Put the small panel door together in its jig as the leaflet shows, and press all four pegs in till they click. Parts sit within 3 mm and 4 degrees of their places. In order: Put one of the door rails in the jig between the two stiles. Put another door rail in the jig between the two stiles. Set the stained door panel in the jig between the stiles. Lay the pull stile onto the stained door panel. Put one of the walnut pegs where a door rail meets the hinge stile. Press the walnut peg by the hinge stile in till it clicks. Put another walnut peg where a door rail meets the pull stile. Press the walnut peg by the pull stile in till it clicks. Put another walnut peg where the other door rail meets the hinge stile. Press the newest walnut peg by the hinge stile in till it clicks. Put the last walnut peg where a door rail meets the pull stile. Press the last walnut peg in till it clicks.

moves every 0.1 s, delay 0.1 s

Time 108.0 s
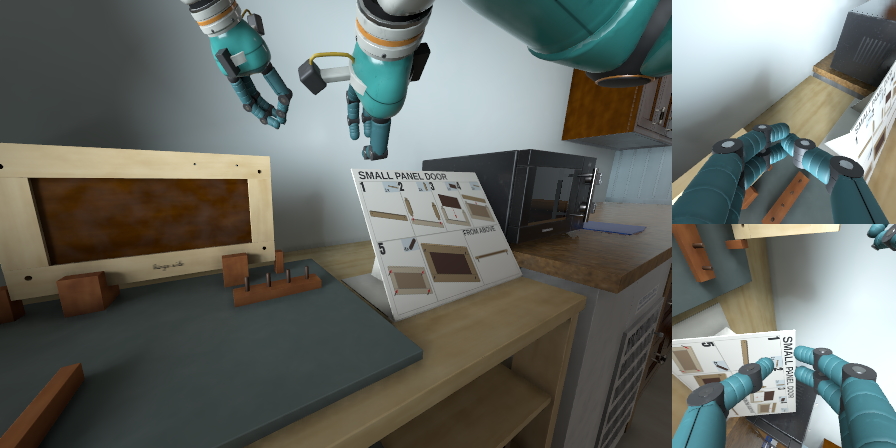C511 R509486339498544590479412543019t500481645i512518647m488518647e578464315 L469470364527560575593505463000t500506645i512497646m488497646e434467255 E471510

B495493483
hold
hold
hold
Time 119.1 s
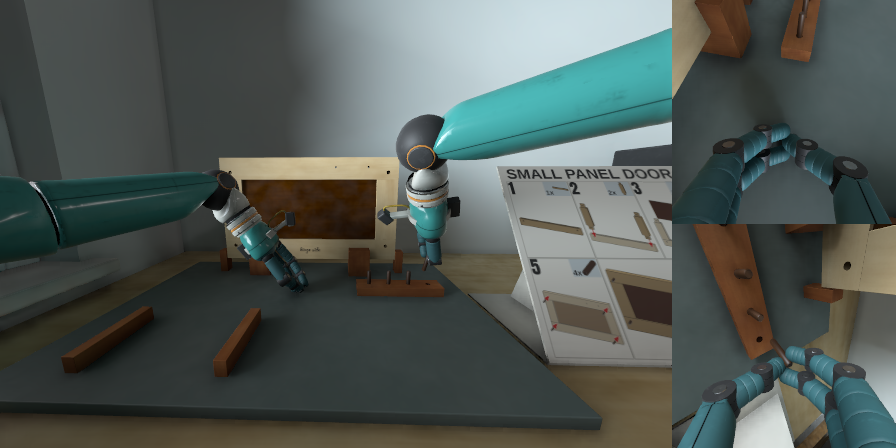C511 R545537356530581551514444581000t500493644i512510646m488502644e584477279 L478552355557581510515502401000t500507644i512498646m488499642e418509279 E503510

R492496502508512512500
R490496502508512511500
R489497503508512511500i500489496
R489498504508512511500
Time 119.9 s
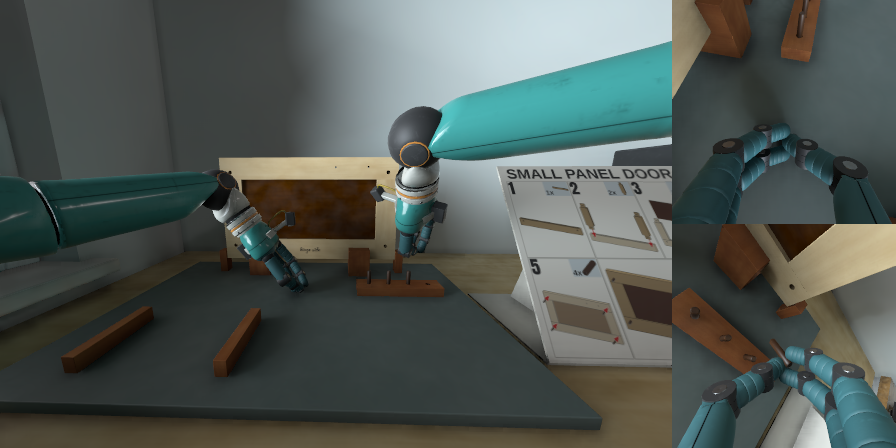C511 R536533358523575562563440550000t500493644i512510647m488502644e583482279 L478552355557581510515502401000t500507644i512498646m488499642e418509279 E503510

R490506506509512511500
R490506507509512511500
R491508507508512511500
R491508507509512511500t500508497i500488495
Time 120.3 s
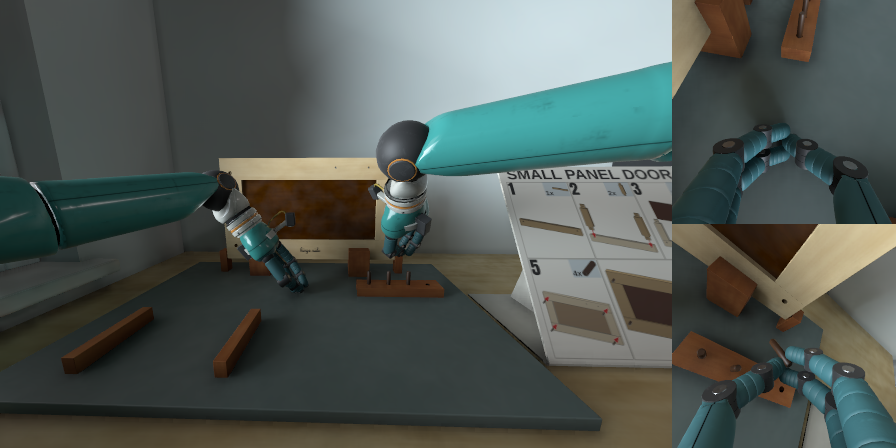C511 R531535360522571567580448529000t500493644i512510647m488502644e580488280 L478552355557581510515502401000t500507644i512498646m488499642e418509279 E503510

R491508506509512511500
R492508507509512511500
R493507507508512512500
R494506507508511512500
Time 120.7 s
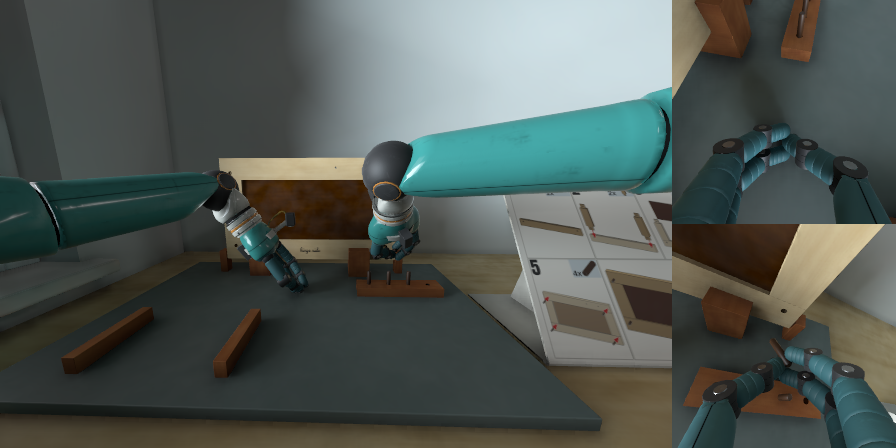C511 R528539363523566572591460507000t500493645i512509647m488502644e576494280 L478552355557581510515502401000t500507644i512498646m488499642e418509279 E503510

R495505506509511511500e493509500
R497505505509512511500e492515499
R497503506509512511500e491524496
R499503506508512511500e489530494
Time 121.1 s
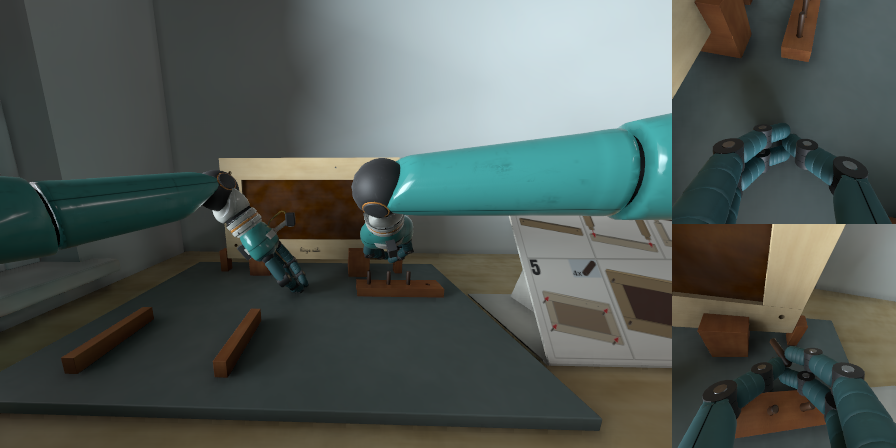C511 R526540365525560576596477486000t500493645i512509647m488502644e573501279 L478552355557581510515502401000t500507644i512498646m488499642e418509279 E503510

R499502506509512511500e487530492
R499503506509512511500e485528491
R499503506509512511500e483526491
R499503506509512511500e481524491
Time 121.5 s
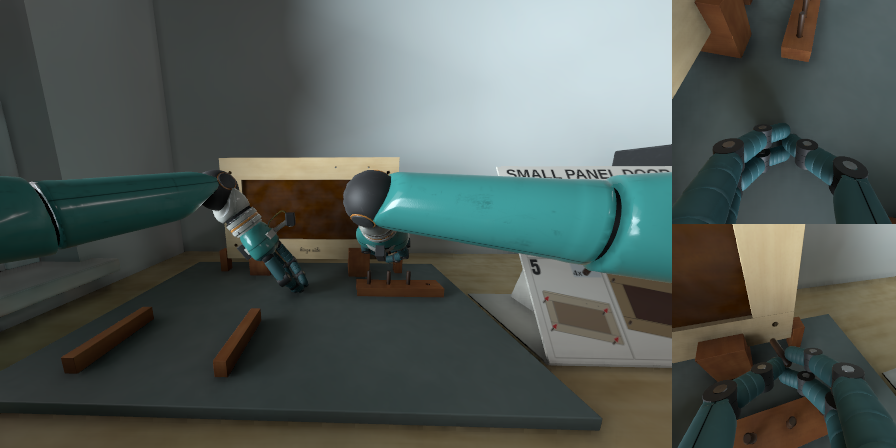C511 R526540367529555578594497467000t500493645i512509646m488502644e566513275 L478552355557581510515502401000t500507644i512498646m488499642e418509279 E503510

R500502505507510510500e483520492
R500501504505508507500e486515494
R500502503503505503500e491508497
hold
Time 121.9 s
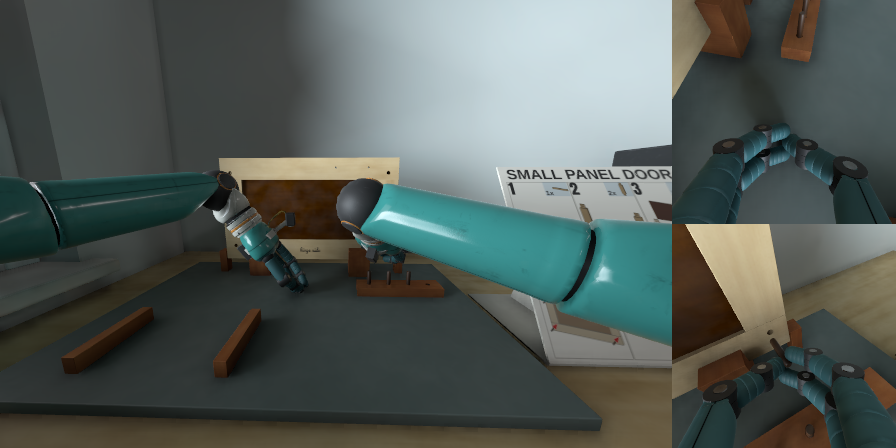C511 R525541369533552579588512455000t500493645i512509646m488502644e560520273 L478552355557581511515502401000t500507644i512498646m488499642e418509279 E503510

R500500501501500500500
hold
hold
hold
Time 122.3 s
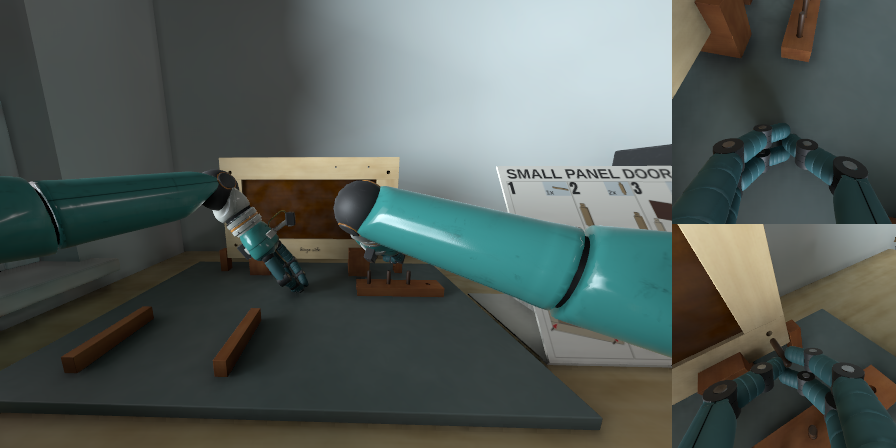C511 R526540369533551579588513455000t500493645i512509646m488502644e561520272 L478552355557581510515502401000t500507644i512498646m488499642e418509279 E503510

R500501504499500500500
R501500506e495500500
R500500506499500500500e494502499
R500501505e494502499
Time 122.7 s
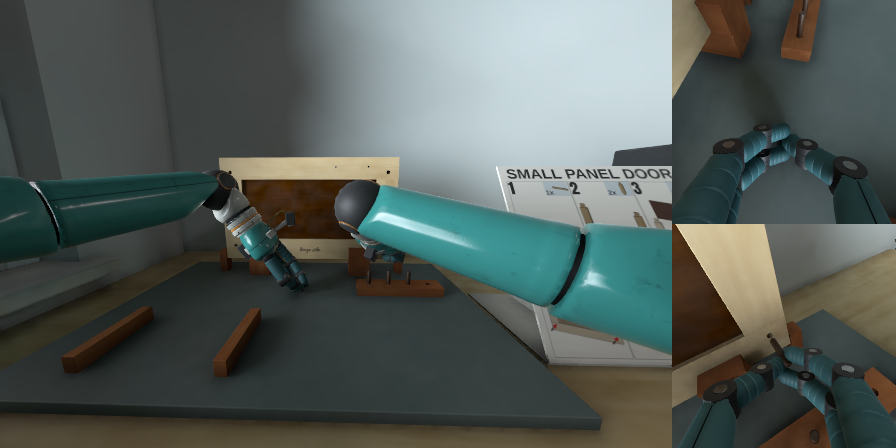C511 R526540370533552579588513454000t500493645i512509646m488502644e560519273 L478552355557581510515502401000t500507644i512498646m488499642e418509279 E503510

R500501505e495502499
R500501504e495503498
R501502504e495503498
R500501505500499500500e496503498
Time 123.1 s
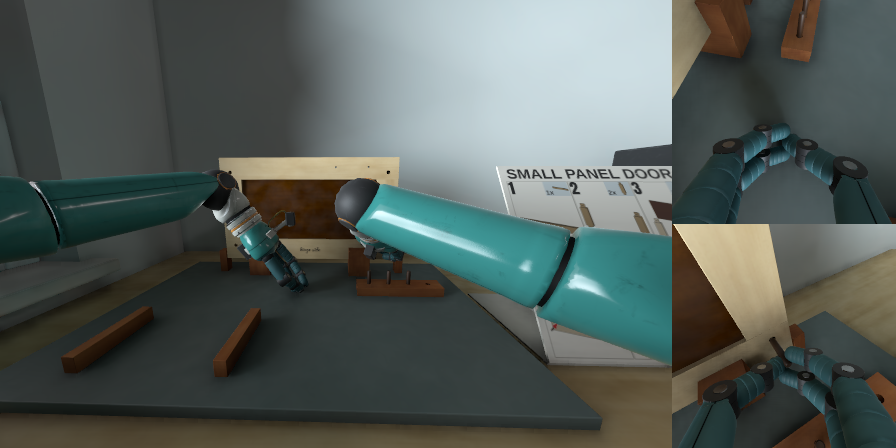C511 R526540372533552578588512454000t500493645i512509646m488502644e557521272 L478552355557581510515502401000t500507644i512498646m488499642e418509279 E503510

R500501506e495502499
R500502506e494501499
R500501507e493500500
R499501507500501500500e491499501
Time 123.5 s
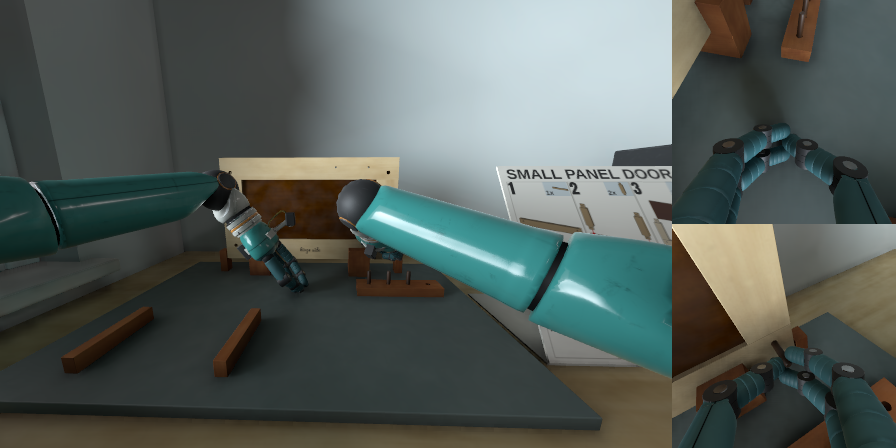C511 R526541374533552579589512455000t500493645i512509646m488502644e555521271 L478552355557581510515502401000t500507644i512498646m488499642e418509279 E503510

R499501505500502500500e491498501
Re495499500
Ri500487494
R500502501
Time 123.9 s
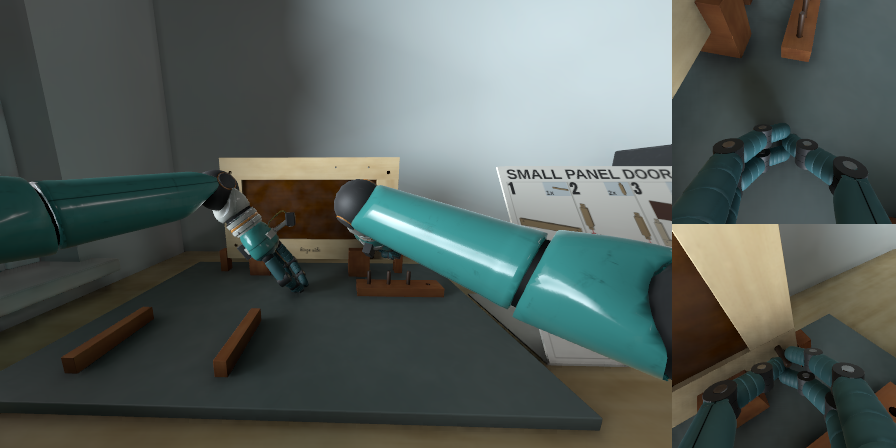C511 R526540375534552578588513454000t500493645i512509646m488502644e552521272 L478552355557581510515502401000t500507644i512498646m488499642e418509279 E503510

hold
Rt500505498i500493497m500498499
Rt500501500i500499500m500499500
Rt500499500i500502500m500502500
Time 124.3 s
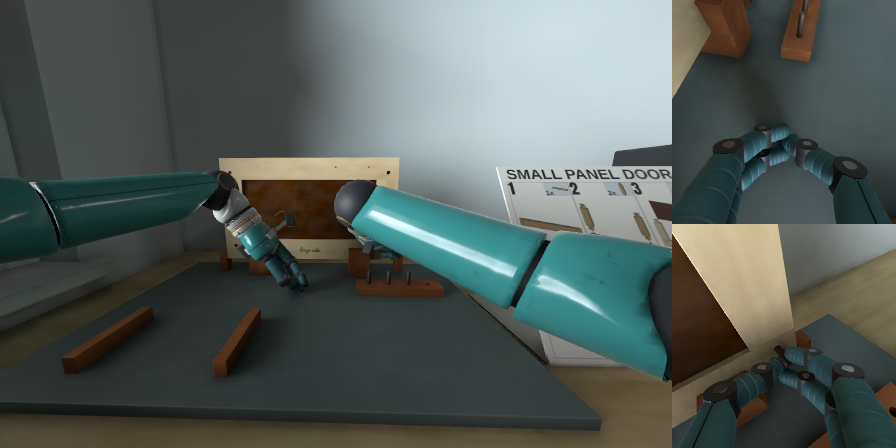C511 R526540375534552578588513454000t500493645i512509646m488502644e552521272 L478552355557581510515502401000t500507644i512498646m488499642e418509279 E503510

Rt500497500i500503500m500503500
Rt500496500i500503500m500504500
Rt500493500i500505500m500508501
Ri500504500m500509502
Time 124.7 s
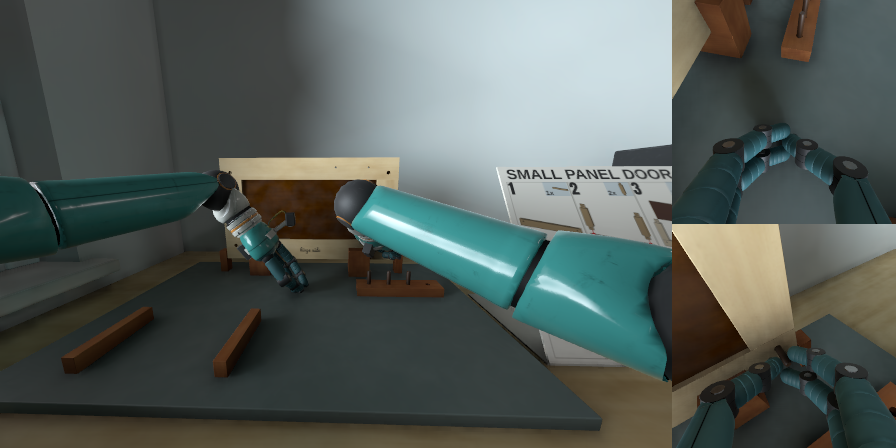C511 R526540375534552578588513454002t500489645i512513647m488505644e552521272 L478552355557581510515502401000t500507644i512498646m488499642e418509279 E503510

Ri500502500m500508502
hold
Rm500503501
R499501498
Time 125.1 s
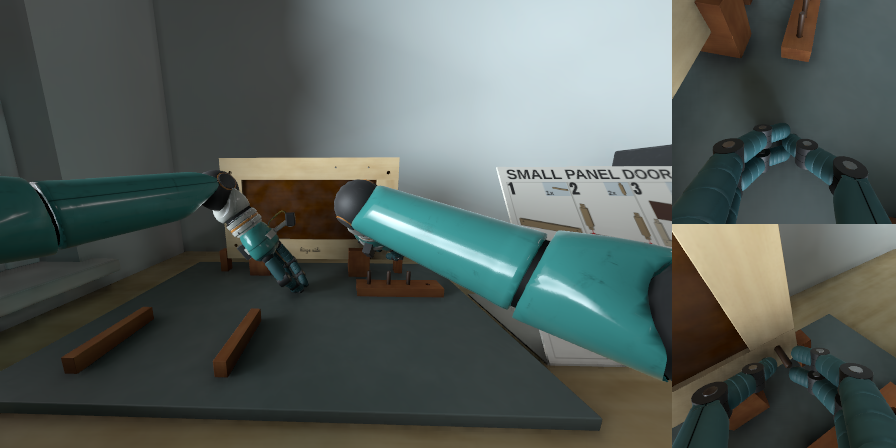C511 R526540375534552578588513454013t500484645i512515647m488513646e552521272 L478552355557581510515502401000t500507644i512498646m488499642e418509279 E503510

R499501491e500512493
R501501487m500501500e500518489
R504501487e502517489
R508500491e504513491
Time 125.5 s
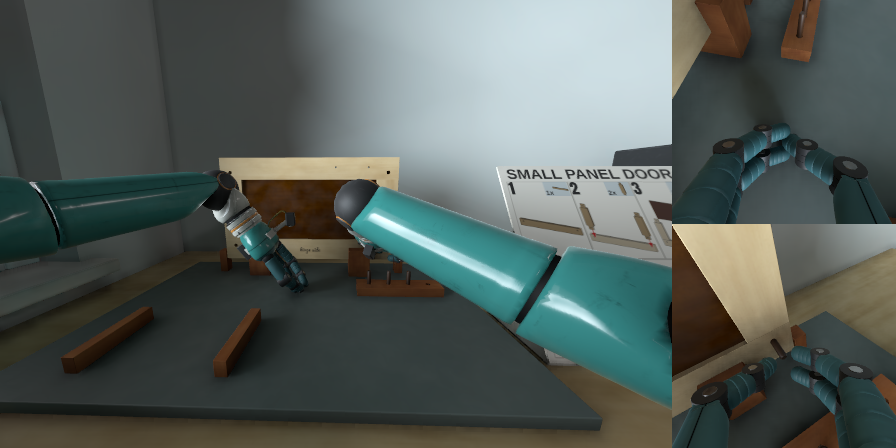C511 R526540371534552578588513454013t500484645i512515647m488514647e552526268 L478552355557581510515502401000t500507644i512498646m488499642e418509279 E503510

R510500495e504509493
R509501498e503506495
Re501503498
R501502501
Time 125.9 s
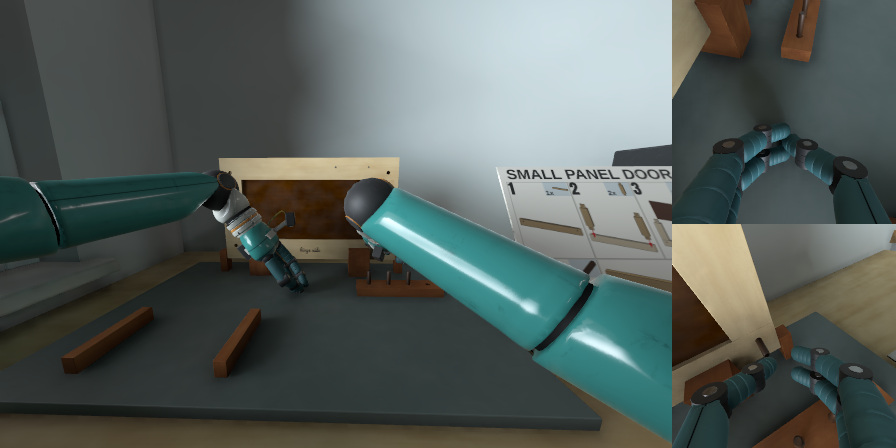C511 R530540369534552578588513454014t500484645i512515647m488515647e554529266 L478552355557581510515502401000t500507644i512498646m488499642e418509279 E503510

hold
hold
R500500502
R500499503
R500499505
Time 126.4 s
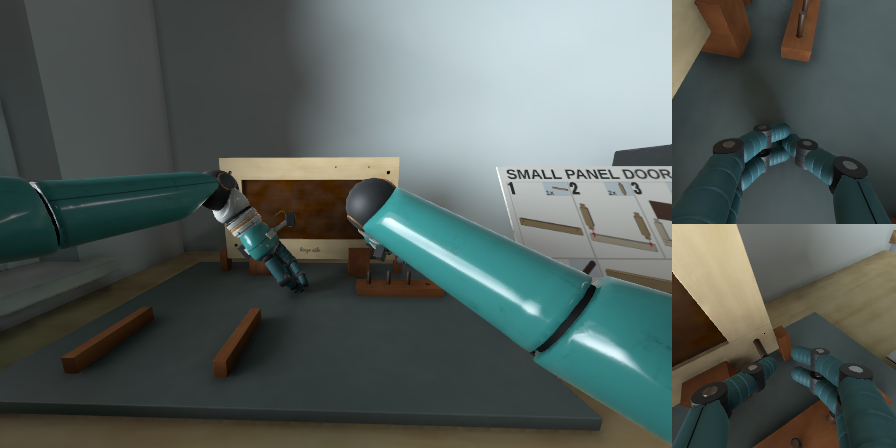C511 R530540369534552578588512454014t500484645i512515647m488515647e554529266 L478552355557581510515502401000t500507644i512498646m488499642e418509279 E503510

R499500506
R499501506
R499501506
R499501507t500498501
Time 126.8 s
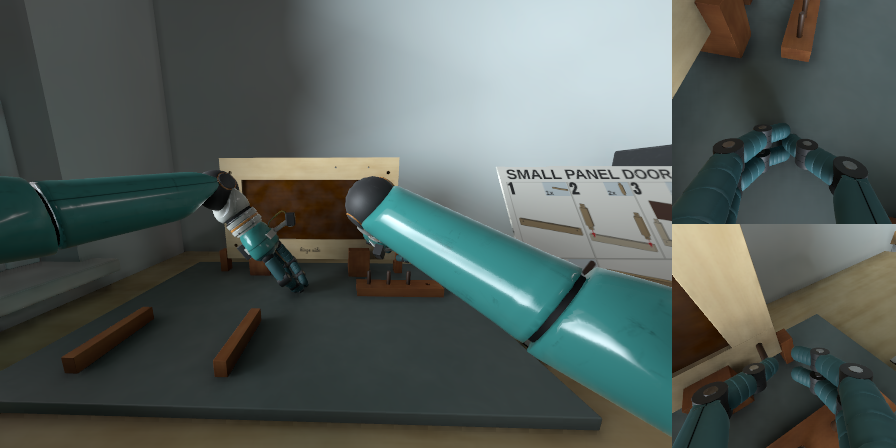C511 R530540371534552578588512454011t500487644i512515647m488515647e553528267 L478552355557581511515502401000t500507644i512498646m488499642e418509279 E503510

R499502507t500496502
R499502507t500494503
R499502507t500491503
R500502507t500489504
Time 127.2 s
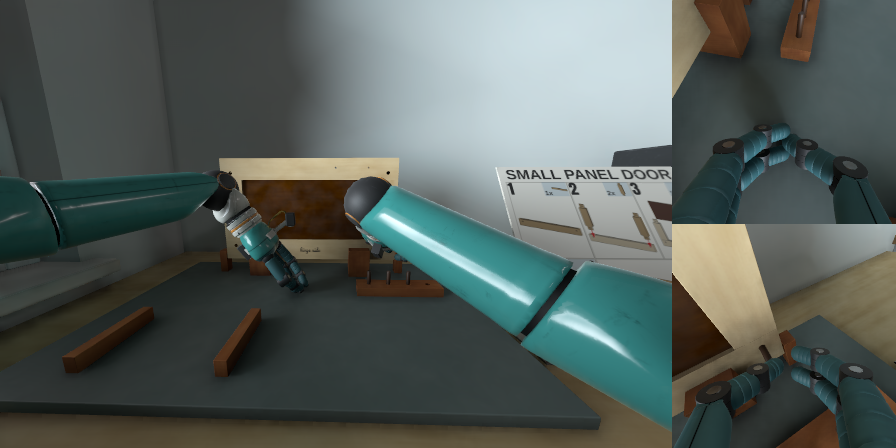C511 R529540372534552578588512454006t500492643i512515647m488515647e552527268 L478552355557581511515502401000t500507644i512498646m488498642e418509280 E503510

Rt500487505
Rt500484506
Rt500483506
Rt500481506
